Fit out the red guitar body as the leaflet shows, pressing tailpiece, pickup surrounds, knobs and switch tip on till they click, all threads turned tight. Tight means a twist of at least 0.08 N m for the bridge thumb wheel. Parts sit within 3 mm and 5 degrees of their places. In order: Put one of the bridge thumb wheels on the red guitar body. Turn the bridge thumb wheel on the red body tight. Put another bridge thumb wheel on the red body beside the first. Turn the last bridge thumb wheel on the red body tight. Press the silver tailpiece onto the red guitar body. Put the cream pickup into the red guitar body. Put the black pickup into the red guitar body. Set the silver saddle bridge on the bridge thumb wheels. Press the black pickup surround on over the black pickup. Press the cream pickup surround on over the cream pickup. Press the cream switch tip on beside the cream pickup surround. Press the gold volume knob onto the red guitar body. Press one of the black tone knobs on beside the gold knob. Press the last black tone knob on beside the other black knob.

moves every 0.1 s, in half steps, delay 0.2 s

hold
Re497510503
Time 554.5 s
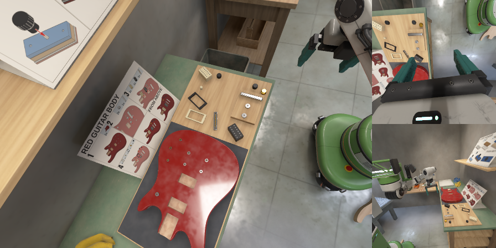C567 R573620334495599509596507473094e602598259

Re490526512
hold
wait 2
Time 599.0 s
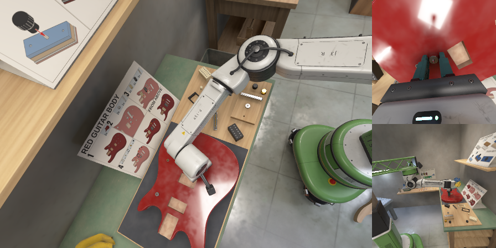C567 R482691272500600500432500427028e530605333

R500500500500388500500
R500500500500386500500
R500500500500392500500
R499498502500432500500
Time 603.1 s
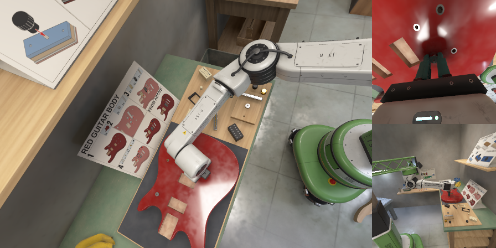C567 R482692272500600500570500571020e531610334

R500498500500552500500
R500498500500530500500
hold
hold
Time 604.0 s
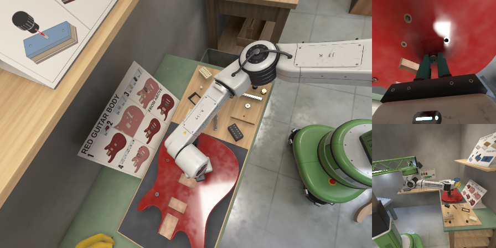C567 R482692272500600500597500525020e532611334

hold
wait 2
R500476500
R501450502500500500505
R511426514500494500500
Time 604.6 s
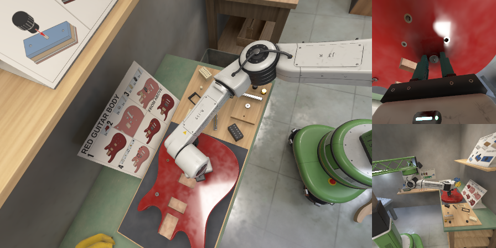C567 R482691272500600500597500525031e532611334

R524422532500486500500
R544446561500472500500
R564482586500460500500
R575502598500454500500
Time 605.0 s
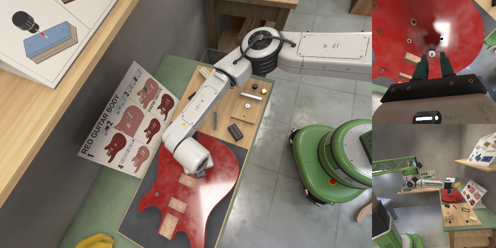C567 R484678275499600500596501529031e532603340

R577506598501454498500
R574506600501454498500
R574506600501454498500
R574506600501454498500
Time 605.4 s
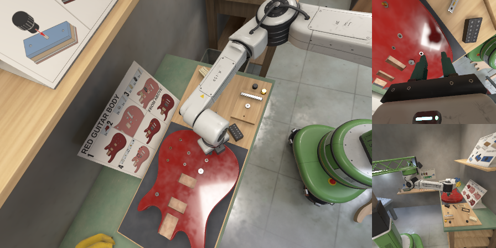C567 R499676294499600500582501557036e545600360

R574504600500454500500
R574504600500454500500
R574504600501454498500e606488559
R573506597501454498500e608484551
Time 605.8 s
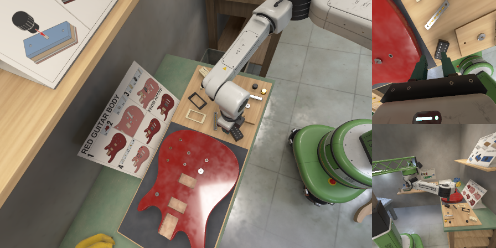C567 R514677315499600500558501581036e564596378

R572512595500456500500
R558530578500464500500
R543550557501474498500
R524550532501486498500
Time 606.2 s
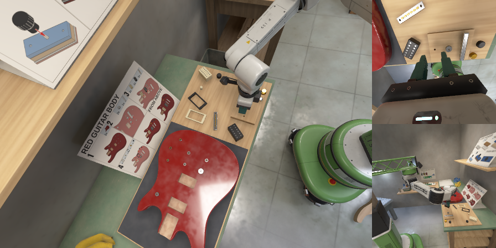C567 R530679336499600500529500596036e587593389

R509540513500494500500
R501524502
hold
hold
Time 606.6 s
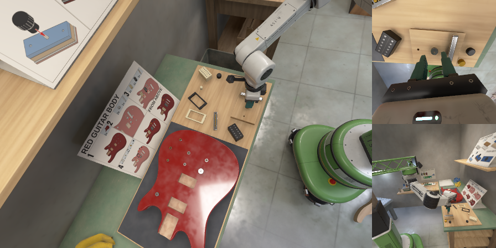C567 R536688344500600500516500599036e595596391

R498500499
hold
hold
hold
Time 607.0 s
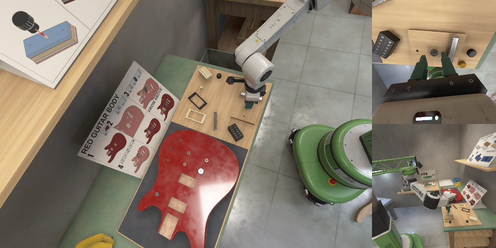C567 R536690344500600500516500599036e595597391

R500518500
R500538500
R500544500
R502536501502500501464
R500520500
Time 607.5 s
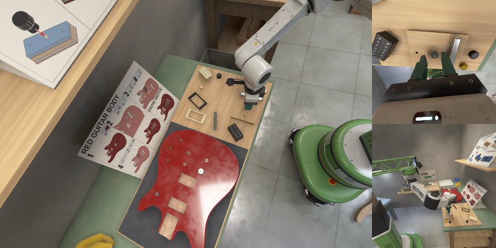C567 R536694344500600500516500599036e594600390

R500506500
hold
hold
hold
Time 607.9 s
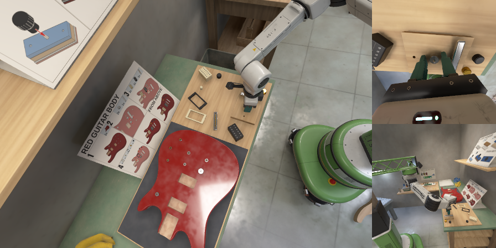C567 R536699344500600500516500599034e594603389

hold
hold
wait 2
R500476500
R500448500
